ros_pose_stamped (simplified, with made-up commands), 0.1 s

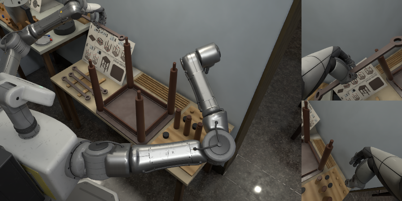R 665 -399 420, 0 0 -100, 98 20 0, 52, tips 13 16 134, 25 85 135, 7 85 135, -11 85 132. L 797 214 453, 13 -4 -99, -94 32 -14, 12, tips 16 -34 134, 26 -62 135, 6 -62 135, -12 -62 131. Base. Camera -223 -573 1218, 61 29 -74, 43 -90 0
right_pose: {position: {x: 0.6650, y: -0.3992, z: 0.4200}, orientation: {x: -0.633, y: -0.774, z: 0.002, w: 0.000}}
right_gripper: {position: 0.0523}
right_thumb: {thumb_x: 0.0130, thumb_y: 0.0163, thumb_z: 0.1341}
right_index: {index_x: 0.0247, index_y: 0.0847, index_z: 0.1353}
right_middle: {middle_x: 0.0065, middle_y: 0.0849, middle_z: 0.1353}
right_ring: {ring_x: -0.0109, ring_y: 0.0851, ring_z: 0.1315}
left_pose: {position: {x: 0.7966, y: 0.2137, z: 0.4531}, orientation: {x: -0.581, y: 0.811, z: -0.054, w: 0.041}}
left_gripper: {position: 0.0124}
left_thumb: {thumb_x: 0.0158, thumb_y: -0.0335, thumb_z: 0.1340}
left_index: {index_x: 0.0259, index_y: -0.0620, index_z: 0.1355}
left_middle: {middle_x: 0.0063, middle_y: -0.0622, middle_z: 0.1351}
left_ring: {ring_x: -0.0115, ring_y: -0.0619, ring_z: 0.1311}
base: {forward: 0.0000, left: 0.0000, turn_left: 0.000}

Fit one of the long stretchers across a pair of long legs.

right_pose: {position: {x: 0.6650, y: -0.3995, z: 0.4198}, orientation: {x: -0.633, y: -0.774, z: 0.002, w: 0.000}}
right_thumb: {thumb_x: 0.0132, thumb_y: 0.0164, thumb_z: 0.1342}
right_index: {index_x: 0.0247, index_y: 0.0839, index_z: 0.1354}
right_middle: {middle_x: 0.0065, middle_y: 0.0856, middle_z: 0.1351}
right_ring: {ring_x: -0.0109, ring_y: 0.0850, ring_z: 0.1313}
left_pose: {position: {x: 0.7920, y: 0.1456, z: 0.4549}, orientation: {x: -0.581, y: 0.810, z: -0.064, w: 0.048}}
left_gripper: {position: 0.0002}
left_thumb: {thumb_x: 0.0186, thumb_y: -0.0591, thumb_z: 0.1243}
left_index: {index_x: 0.0229, index_y: -0.0478, index_z: 0.1296}
left_middle: {middle_x: 0.0057, middle_y: -0.0552, middle_z: 0.1321}
left_ring: {ring_x: -0.0114, ring_y: -0.0587, ring_z: 0.1299}
